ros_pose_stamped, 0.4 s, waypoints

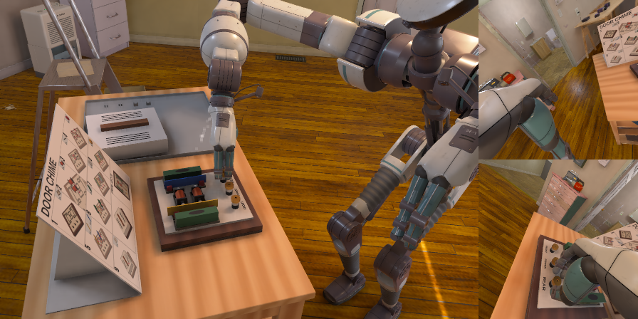R 623 -235 75, 0 -3 -100, 69 73 -2, 26, tips 21 35 153, 34 81 155, 10 81 154. L 617 291 295, 0 0 -100, -100 -9 0, 119, tips 22 14 152, 30 -130 154, 6 -130 154. Base. Camera 1180 470 732, -54 -62 -57, -78 63 5
right_pose: {position: {x: 0.6231, y: -0.2352, z: 0.0749}, orientation: {x: 0.369, y: 0.929, z: -0.012, w: 0.006}}
right_gripper: {position: 0.0259}
right_thumb: {thumb_x: 0.0214, thumb_y: 0.0349, thumb_z: 0.1532}
right_index: {index_x: 0.0338, index_y: 0.0813, index_z: 0.1546}
right_middle: {middle_x: 0.0095, middle_y: 0.0812, middle_z: 0.1543}
left_pose: {position: {x: 0.6170, y: 0.2911, z: 0.2946}, orientation: {x: -0.738, y: 0.675, z: -0.002, w: 0.000}}
left_gripper: {position: 0.1190}
left_thumb: {thumb_x: 0.0215, thumb_y: 0.0136, thumb_z: 0.1519}
left_index: {index_x: 0.0299, index_y: -0.1296, index_z: 0.1536}
left_middle: {middle_x: 0.0058, middle_y: -0.1302, middle_z: 0.1545}
base: {forward: 0.0000, left: 0.0000, turn_left: 0.000}

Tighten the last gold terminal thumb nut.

right_pose: {position: {x: 0.6243, y: -0.2363, z: 0.0750}, orientation: {x: 0.114, y: 0.993, z: -0.009, w: 0.000}}
right_gripper: {position: 0.0257}
right_thumb: {thumb_x: 0.0215, thumb_y: 0.0347, thumb_z: 0.1532}
right_middle: {middle_x: 0.0095, middle_y: 0.0818, middle_z: 0.1543}
left_pose: {position: {x: 0.6172, y: 0.2911, z: 0.2943}, orientation: {x: -0.738, y: 0.675, z: -0.002, w: 0.000}}
base: {forward: 0.0001, left: 0.0000, turn_left: 0.000}
